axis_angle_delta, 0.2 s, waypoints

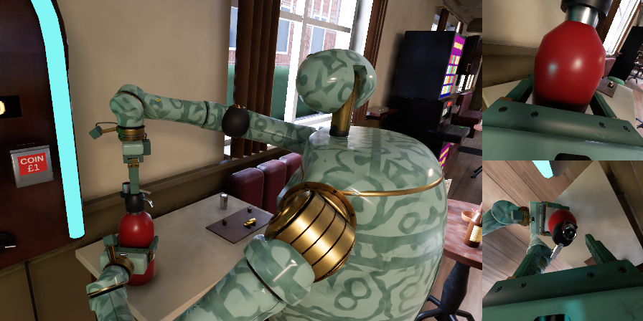R 546 35 307, 1 -1 -100, 69 -73 2, 84. L 549 28 123, 37 -93 0, -93 -37 -1, 93. Base. Camera 3 649 647, 35 -88 -32, -92 -38 6

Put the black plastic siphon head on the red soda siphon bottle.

right position: 0.1 0.0 0.6; rotation: -0.01 0.02 1.00 27.0
left position: 0.1 0.0 -0.1; rotation: -0.55 0.04 0.83 0.1; gripper: 8.3
base: 0.0 0.0 0.0
